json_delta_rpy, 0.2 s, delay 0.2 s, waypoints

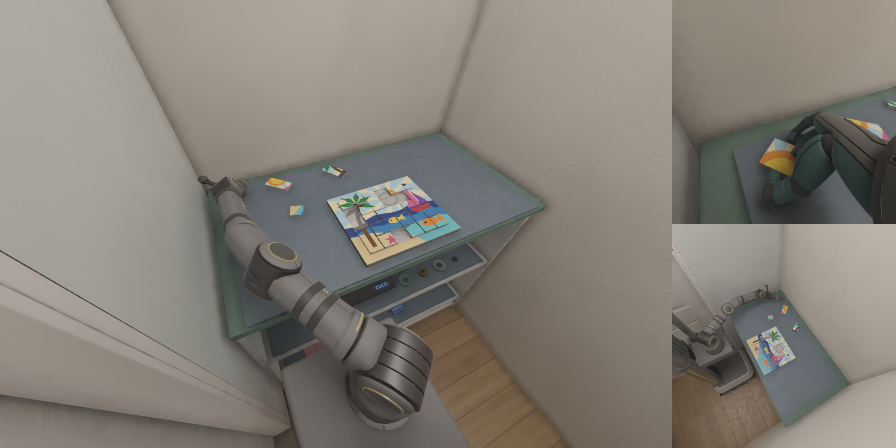R 755 179 17, 49 39 -78, 62 -79 0, 29, tips 13 10 91, 13 68 92, 6 36 62. Base. Camera 12 127 584, 61 -28 -74, -41 -91 0

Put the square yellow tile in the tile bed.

{"arm": {"position": {"x": -0.5, "y": -0.5, "z": 0.4}, "rotation": {"roll": 0.0, "pitch": 0.0, "yaw": 0.5}, "grip": 0.26, "thumb": {"thumb_x": 0.8, "thumb_y": 3.9, "thumb_z": -0.8}, "index": {"index_x": 0.9, "index_y": -6.4, "index_z": -0.8}, "middle": {"middle_x": 0.0, "middle_y": 0.0, "middle_z": 0.1}}}
